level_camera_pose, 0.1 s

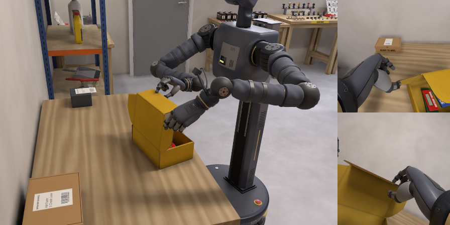R -17 538 1250, -67 48 -57, -46 -86 -20, 15, tips 15 28 124, 15 71 125, 6 43 69, -10 40 61, -22 40 56. L 33 536 978, -33 85 41, 77 -1 64, 24, tips 15 -19 124, 15 -74 125, 6 -44 75, -10 -40 66, -21 -39 59. Base. Camera 778, 2 45 90, 100 -4 0
R496635563433548443454414480015t500500500i500500500m500500500r500500500l500500500 L508634495467585541577499564024t500500500i500500500m500500500r500500500l500500500 B500500500

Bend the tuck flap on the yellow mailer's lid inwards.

R487634573449565444435428475024t500493500i500506499m500500505r500500501l501499503 Lr500499500l499500500
